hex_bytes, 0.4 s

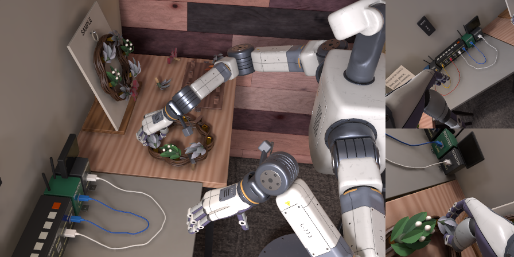R -123 1089 1173, -8 96 28, -97 -1 -26, 36, tips 8 23 123, 22 72 125, 5 74 125, -10 43 56, -22 42 51. L 69 856 648, 0 100 0, 99 0 -12, 96, tips 15 12 123, 21 -106 124, 4 -106 125, -13 -107 122, -28 -104 102. Base. Camera 1141, 1 66 75, 100 -1 0

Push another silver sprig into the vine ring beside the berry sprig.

78D82075380080080084579764986780791482D7FC90E83B800800800800800800800800800800800800000800800800800800800800800800800800800800800800800800800
